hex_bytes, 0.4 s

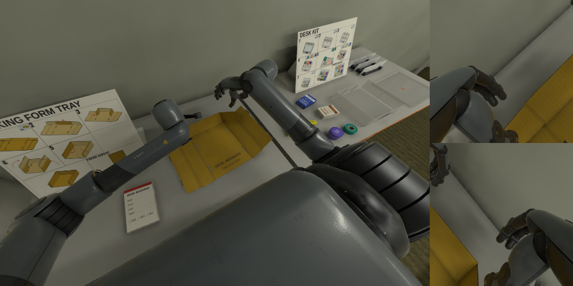R 45 484 529, -12 99 7, -76 -14 64, 52, tips 17 13 124, 27 81 125, 6 81 124, -16 81 121. L -157 519 413, -2 100 3, 33 3 -94, 52, tips 17 -13 123, 27 -81 125, 6 -81 125, -16 -82 121. Base. Head -28 58. Camera 618, 0 85 53, 100 0 0

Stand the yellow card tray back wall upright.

9C592FA449DF7ADAA476B80080080080080080080080080080080080056C8E68277CF7FC9E075B800800800800800800800800800800800800800800803800800
